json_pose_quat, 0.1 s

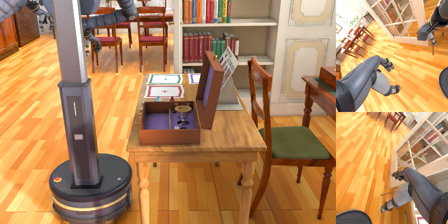R 364 0 208, -1 0 -100, 95 -31 -1, 96, tips 14 -9 124, 21 103 125, 4 102 125, -13 103 122, -28 102 104. L 338 268 374, -1 0 -100, -86 51 1, 52, tips 15 -13 125, 23 -81 126, 6 -80 125, -10 -40 66, -22 -39 59. Base. Camera -1952 -530 742, 92 1 -39, 0 -100 -2
{"right": {"position": [0.364, 0.000, 0.208], "rotation": [0.001, -0.810, -0.587, 0.003], "gripper": 0.096, "thumb": [0.014, -0.009, 0.124], "index": [0.021, 0.103, 0.125], "middle": [0.004, 0.102, 0.125], "ring": [-0.013, 0.103, 0.122], "little": [-0.028, 0.102, 0.104]}, "left": {"position": [0.338, 0.268, 0.374], "rotation": [0.004, 0.495, -0.869, -0.005], "gripper": 0.052, "thumb": [0.015, -0.013, 0.125], "index": [0.023, -0.081, 0.126], "middle": [0.006, -0.080, 0.125], "ring": [-0.010, -0.040, 0.066], "little": [-0.022, -0.039, 0.059]}, "base": [0.000, 0.000, 0.000]}

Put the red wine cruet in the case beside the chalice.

{"right": {"position": [0.357, 0.000, 0.211], "rotation": [-0.001, -0.810, -0.587, 0.000], "thumb": [0.015, -0.009, 0.124], "index": [0.021, 0.103, 0.126], "middle": [0.004, 0.101, 0.125], "little": [-0.028, 0.102, 0.103]}, "left": {"position": [0.331, 0.269, 0.375], "rotation": [0.002, 0.496, -0.869, -0.003], "thumb": [0.015, -0.014, 0.125], "middle": [0.006, -0.081, 0.125], "little": [-0.021, -0.039, 0.059]}, "base": [0.035, 0.000, 0.001]}
